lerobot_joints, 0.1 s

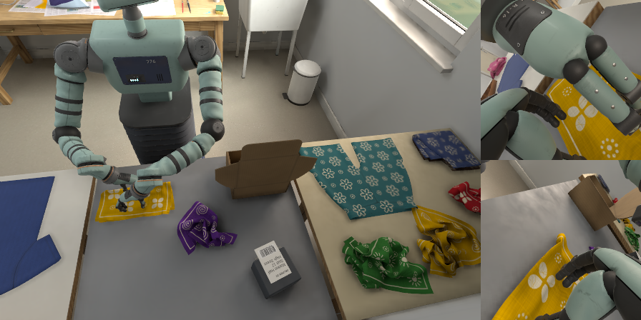R joints 33 25 -24 102 90 -100 -18, 452 -79 817, 11 0 -99, 1 100 0, 49, tips 13 9 105, 17 70 105, 3 70 105. L joints 64 14 -52 67 90 -71 -23, 521 -81 816, 11 0 -99, 1 100 1, 50, tips 12 -8 104, 18 -70 105, 3 -70 106. Torso joints 235. Base. Camera 988 191 1704, -58 14 -80, 16 99 6
{"right_j1.pos": 33.4, "right_j2.pos": 24.6, "right_j3.pos": -24.0, "right_j4.pos": 101.8, "right_j5.pos": 89.9, "right_j6.pos": -99.7, "right_j7.pos": -18.2, "right_grip.pos": 61, "right_thumb_x.pos": 12.6, "right_thumb_y.pos": 8.5, "right_thumb_z.pos": 104.6, "right_index_x.pos": 17.5, "right_index_y.pos": 70.5, "right_index_z.pos": 105.4, "right_middle_x.pos": 3.2, "right_middle_y.pos": 70.1, "right_middle_z.pos": 105.0, "left_j1.pos": 63.8, "left_j2.pos": 14.4, "left_j3.pos": -51.5, "left_j4.pos": 67.1, "left_j5.pos": 90.2, "left_j6.pos": -70.8, "left_j7.pos": -23.3, "left_grip.pos": 61, "left_thumb_x.pos": 12.5, "left_thumb_y.pos": -8.3, "left_thumb_z.pos": 104.4, "left_index_x.pos": 18.0, "left_index_y.pos": -70.5, "left_index_z.pos": 105.2, "left_middle_x.pos": 3.5, "left_middle_y.pos": -70.3, "left_middle_z.pos": 105.5, "t1.pos": 235.5, "forward.pos": 0.0, "left.pos": 0.0, "turn_left.pos": 0.0}

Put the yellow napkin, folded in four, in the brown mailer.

{"right_j1.pos": 32.2, "right_j2.pos": 23.6, "right_j3.pos": -23.9, "right_j4.pos": 100.4, "right_j5.pos": 88.3, "right_j6.pos": -98.6, "right_j7.pos": -20.6, "right_grip.pos": 61, "right_thumb_x.pos": 12.7, "right_thumb_y.pos": 8.2, "right_thumb_z.pos": 104.6, "right_index_x.pos": 17.4, "right_index_y.pos": 70.7, "right_index_z.pos": 105.4, "right_middle_x.pos": 3.2, "right_middle_y.pos": 70.3, "right_middle_z.pos": 105.0, "left_j1.pos": 63.1, "left_j2.pos": 13.4, "left_j3.pos": -51.6, "left_j4.pos": 65.2, "left_j5.pos": 89.7, "left_j6.pos": -69.5, "left_j7.pos": -25.4, "left_grip.pos": 62, "left_thumb_x.pos": 12.7, "left_thumb_y.pos": -7.6, "left_thumb_z.pos": 104.4, "left_index_x.pos": 17.9, "left_index_y.pos": -70.7, "left_index_z.pos": 105.2, "left_middle_x.pos": 3.5, "left_middle_y.pos": -70.5, "left_middle_z.pos": 105.5, "t1.pos": 235.6, "forward.pos": 0.0, "left.pos": -0.1, "turn_left.pos": 0.0}
